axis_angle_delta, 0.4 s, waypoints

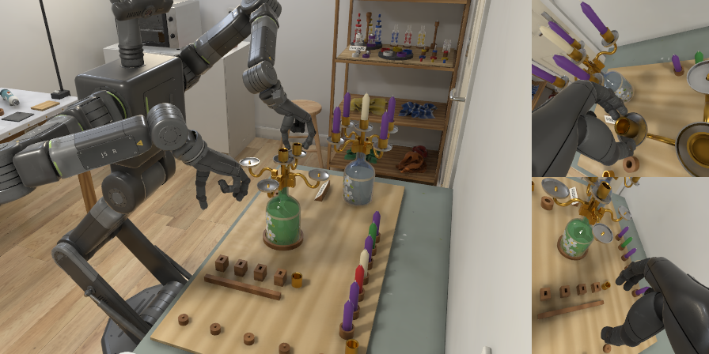R 400 -283 1054, 0 -1 -100, 64 77 -1, 64, tips 15 7 125, 24 86 126, 6 86 126, -10 41 66, -21 39 60. L 456 91 1028, 0 -6 -100, -79 -61 4, 36, tips 15 -21 124, 23 -72 125, 7 -73 125, -10 -40 66, -21 -39 59. Base. Camera 805 -1046 1571, -32 82 -48, 93 36 -2

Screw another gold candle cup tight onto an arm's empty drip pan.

right position: 0.0 0.0 0.0; gripper: 6.5; thumb: 0.0 0.0 0.0; index: 0.0 0.0 0.0; middle: 0.0 0.0 0.0; ring: 0.0 0.0 0.0; little: 0.0 0.0 0.0
left position: -0.1 0.1 -0.1; rotation: 0.00 0.06 1.00 54.2; thumb: 0.0 0.0 0.0; middle: 0.0 0.0 0.0; ring: 0.0 0.0 0.0; little: 0.1 0.0 0.0
base: 0.0 0.0 0.0
